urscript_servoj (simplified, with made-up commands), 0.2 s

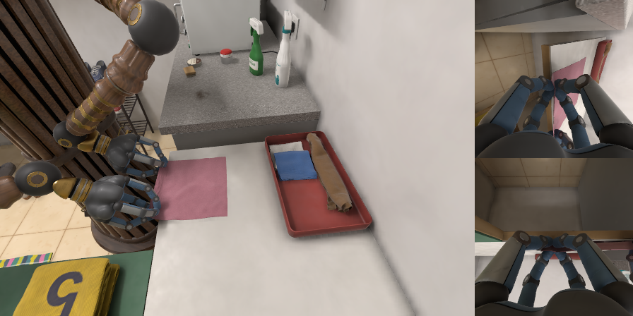R joints 95 71 -142 143 0 -46 10, 456 -225 835, 64 31 -70, 15 85 51, 10, tips 0 -16 175, 11 -2 174, 0 13 175, -11 0 174. L joints -27 86 -134 119 62 -107 47, 378 -58 835, 71 33 -62, 10 82 56, 3, tips 0 13 175, 11 -1 174, 0 -10 174, -10 2 174. Torso joints 346. Base. Camera 834 -444 1419, -26 62 -74, 94 33 -5
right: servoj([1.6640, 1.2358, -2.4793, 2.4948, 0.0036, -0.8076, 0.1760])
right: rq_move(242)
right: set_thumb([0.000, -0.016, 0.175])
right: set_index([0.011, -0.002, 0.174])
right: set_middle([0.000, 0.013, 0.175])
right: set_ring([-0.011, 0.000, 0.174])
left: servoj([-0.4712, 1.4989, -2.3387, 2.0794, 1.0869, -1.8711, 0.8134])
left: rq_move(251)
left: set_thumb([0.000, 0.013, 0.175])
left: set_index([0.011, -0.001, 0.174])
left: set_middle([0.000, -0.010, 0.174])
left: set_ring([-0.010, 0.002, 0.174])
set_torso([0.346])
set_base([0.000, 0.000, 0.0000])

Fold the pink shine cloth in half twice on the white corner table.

right: servoj([1.6441, 1.2430, -2.4606, 2.5048, 0.0261, -0.8329, 0.1776])
right: rq_move(255)
right: set_thumb([0.000, -0.014, 0.174])
right: set_index([0.007, 0.000, 0.172])
right: set_middle([0.000, 0.009, 0.172])
right: set_ring([-0.009, 0.000, 0.172])
left: servoj([-0.4442, 1.5165, -2.3284, 2.1035, 1.0817, -1.8515, 0.8013])
left: rq_move(255)
left: set_thumb([0.000, 0.001, 0.167])
left: set_index([-0.007, 0.000, 0.162])
left: set_middle([0.000, 0.008, 0.162])
left: set_ring([0.007, 0.000, 0.162])
set_base([0.000, 0.000, -0.0004])
